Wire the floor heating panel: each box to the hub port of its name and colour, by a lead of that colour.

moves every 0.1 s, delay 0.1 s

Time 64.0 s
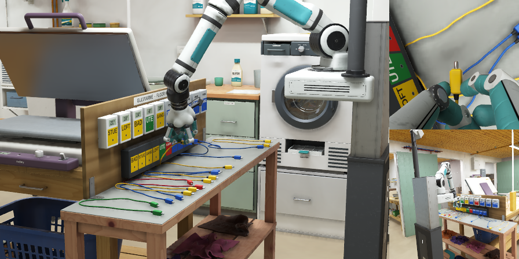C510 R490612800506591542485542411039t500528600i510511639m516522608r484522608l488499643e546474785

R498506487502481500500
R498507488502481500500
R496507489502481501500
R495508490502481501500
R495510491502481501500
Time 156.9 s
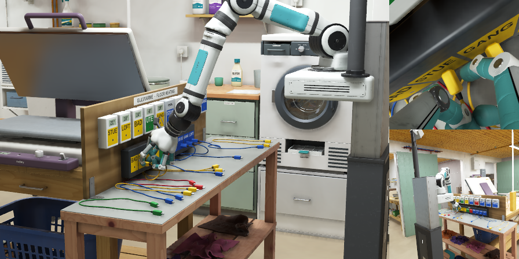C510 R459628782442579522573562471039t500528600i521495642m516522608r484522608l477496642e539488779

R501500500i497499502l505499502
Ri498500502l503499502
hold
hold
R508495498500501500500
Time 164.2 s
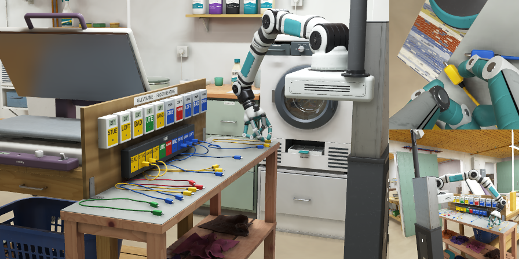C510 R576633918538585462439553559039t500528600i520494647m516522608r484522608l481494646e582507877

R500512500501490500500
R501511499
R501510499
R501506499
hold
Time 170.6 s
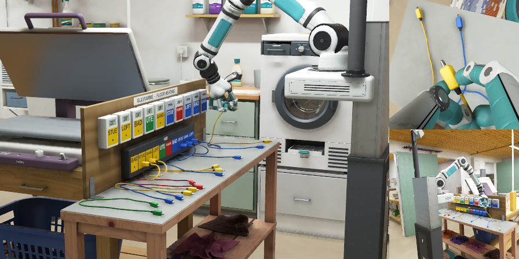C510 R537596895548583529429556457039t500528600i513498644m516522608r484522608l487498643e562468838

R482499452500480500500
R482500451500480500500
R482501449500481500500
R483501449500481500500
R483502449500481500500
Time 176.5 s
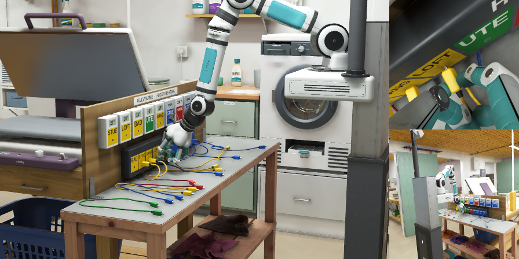C510 R471628807442578523572563471039t500528601i512501643m516522608r484522608l487501643e539483795

hold
Ri508496500l492496500
Ri504496502l497496502
Ri501496503l500497503
Ri497498502l504499502
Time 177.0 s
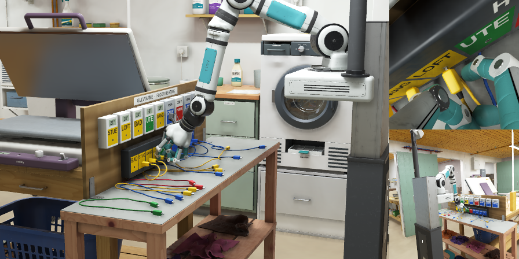C510 R470628808442578523572563471039t500528600i522496643m516522608r484522608l477496643e539483795

Ri497499502l503499502
hold
hold
R506501499
R510502497501501499500
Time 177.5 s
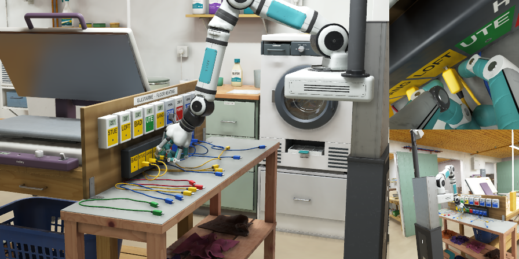C510 R470628807442578523572563471039t500528601i520494646m516522608r484522608l480494646e539483795

R511502496
R510502496
hold
hold
hold
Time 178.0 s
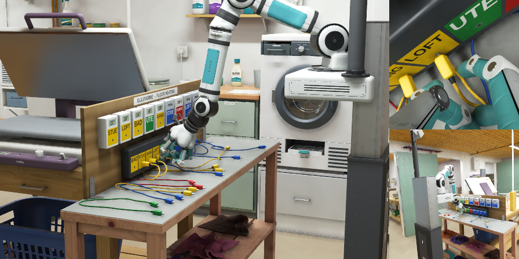C510 R475629806443578524573562471039t500528600i520494646m516522608r484522608l480494646e540483793

Ri492502500l508503500
hold
Ri490503498l509503498
Ri488504495l512504495
Ri489504495l512504495
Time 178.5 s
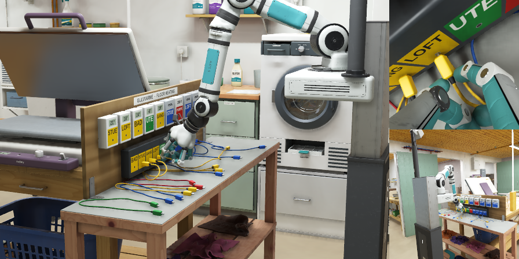C510 R474629806443578524573562471039t500528600i511497646m516522608r484522608l489497646e540483793

Ri488504494l512503495
Ri487503493l513503493
Rl516502491
Rl517502489
Rl518500489
hold
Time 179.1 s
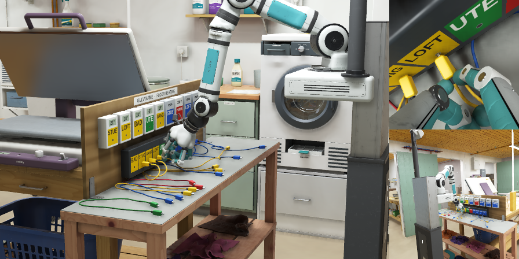C510 R474629806443578524573562471039t500528601i509499646m516522608r484522608l492499646e540483793

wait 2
R499499501
R497499501
R495498502
R493498503
R492497504
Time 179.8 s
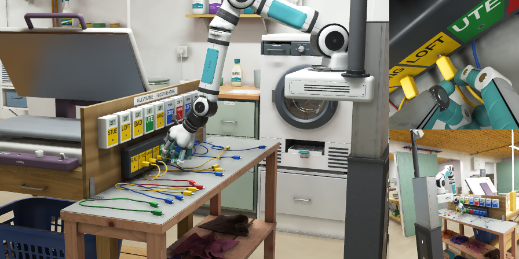C510 R474629806443579524573562471039t500528600i510501646m516522608r484522608l493500645e540483793

R491497504
R490497505
R491498505
R493498504
Rl511492494
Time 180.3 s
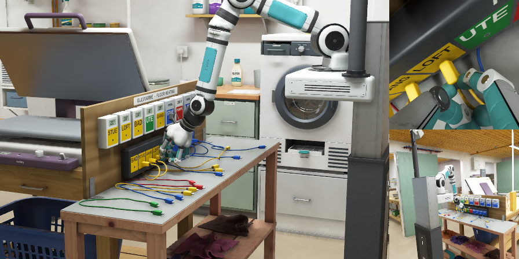C510 R471628807444579524573561471039t500528600i510505644m516522608r484522608l493505644e540483794

Rl515492491
Rl518493490
Rl519493488
R497499501
R501500500
R504501499
R505501499
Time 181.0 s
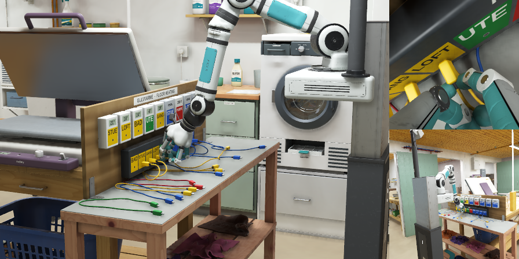C510 R472628806443579524573562471039t500528601i509504645m516522608r484522608l492503644e540483794

R504501499
hold
R502499500
hold
Ri505498500l493498500
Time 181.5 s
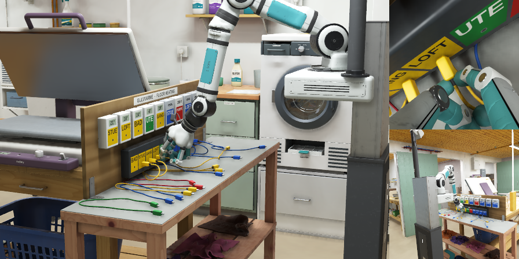C510 R473629806443578524573562471039t500528600i509500646m516522608r484522608l492499644e539483793

Ri508498501l492497501
Ri508498500l492498500
Ri508497500l492497500
Ri507496500l493497501
Ri503496501l496498502
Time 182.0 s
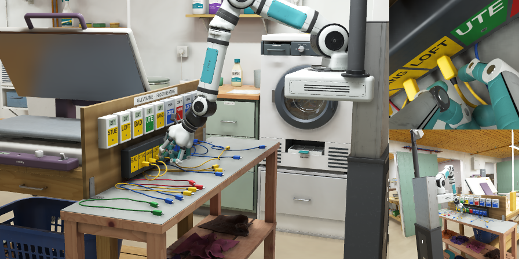C510 R473628806443578524573562471039t500528601i518497645m516522608r484522608l483496644e540483793

hold
Ri499499501l500499501
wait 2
R507496498500502500500
R513491495500504500500
R514489493500509500500
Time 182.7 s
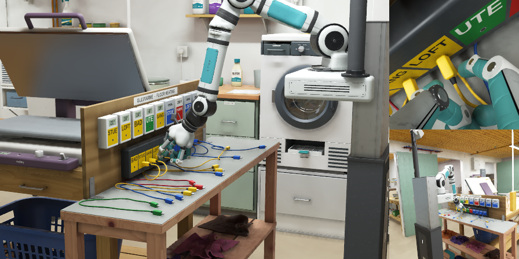C510 R474628806443578525572562470039t500528600i520494647m516522608r484522608l480494646e540482792

R513492493500515500500
R512494493499519500500
R512494493499519499500
R511493493500519499500
R511494493500519500500
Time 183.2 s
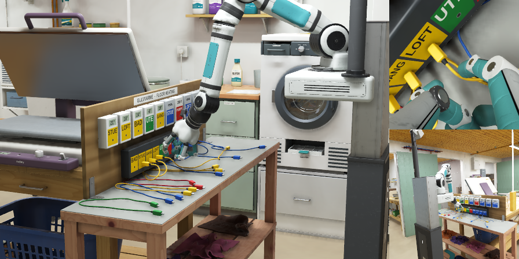C510 R480623802452579538562561452039t500528600i520494647m516522608r484522608l480494646e543478784

R512495493500520500500
R512496493499520499500
R511496492499520499500
R511496492500519499500
R511496492500519500500
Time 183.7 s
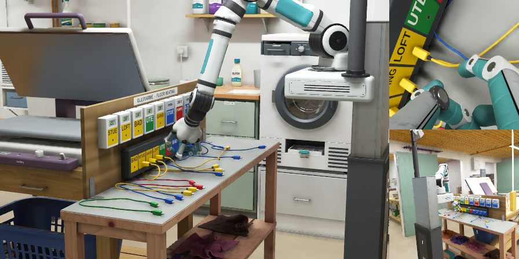C510 R486620798469580552542561432039t500528601i520494647m516522608r484522608l480494646e545478777

R511497492499519500500
R510497492499519500500
R509497492499520500500
R509498492500520500500
R509499492500519499500
